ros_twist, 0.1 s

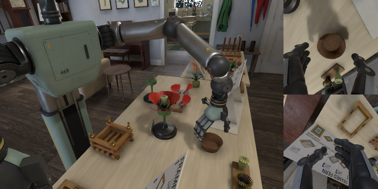R 529 -373 321, 1 1 -100, -80 59 -1, 21, tips 0 -20 145, 23 18 147, 0 19 147, -23 18 147. L 646 257 91, -1 -1 -100, 68 74 -2, 117, tips 0 68 145, 23 -66 147, 0 -66 146, -23 -66 147. Base. Camera 756 -359 607, -55 69 -48, 80 59 -7

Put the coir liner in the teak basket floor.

right_twist: {linear: {x: 0.000, y: 0.000, z: 0.000}, angular: {x: 0.00, y: 0.00, z: 0.00}}
right_gripper: {position: 0.020}
right_thumb: {thumb_x: 0.000, thumb_y: 0.000, thumb_z: 0.000}
right_index: {index_x: 0.000, index_y: 0.000, index_z: 0.000}
right_middle: {middle_x: 0.000, middle_y: 0.000, middle_z: 0.000}
right_ring: {ring_x: 0.000, ring_y: 0.000, ring_z: 0.000}
left_twist: {linear: {x: -0.001, y: 0.004, z: -0.058}, angular: {x: 0.00, y: 0.00, z: 0.00}}
left_gripper: {position: 0.116}
left_thumb: {thumb_x: 0.000, thumb_y: 0.000, thumb_z: 0.000}
left_index: {index_x: 0.000, index_y: 0.000, index_z: 0.000}
left_middle: {middle_x: 0.000, middle_y: 0.000, middle_z: 0.000}
left_ring: {ring_x: 0.000, ring_y: 0.000, ring_z: 0.000}
cmd_vel: {linear: {x: 0.000, y: 0.000}, angular: {z: 0.00}}
